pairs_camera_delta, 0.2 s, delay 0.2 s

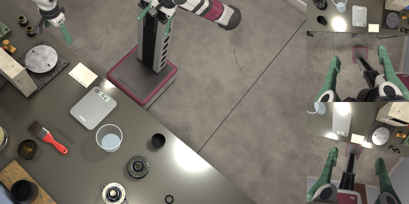R -356 -264 1163, -5 38 92, -76 -62 21, 100. L 0 -292 1164, -38 47 80, -87 -49 -12, 100. Camera 2321, 5 -38 -92

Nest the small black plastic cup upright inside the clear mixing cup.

R: position x=+0 y=-1 z=+0 rotation rx=-0.1 ry=+0.0 rz=+0.0 | L: position x=-22 y=+47 z=-3 rotation rx=-1.9 ry=-4.2 rz=-0.9
